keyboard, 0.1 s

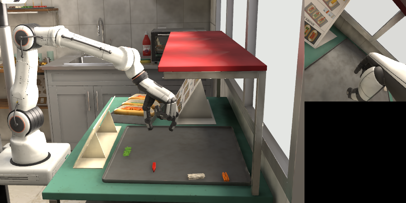R 22 466 1314, -5 100 -7, 100 4 -8, 37, tips 21 26 177, 21 108 178, 9 62 105, -14 57 93, -31 56 84. Base. Camera 540, -1 27 96, 100 2 0

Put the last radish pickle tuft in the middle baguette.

> d8 f1 s23 q1
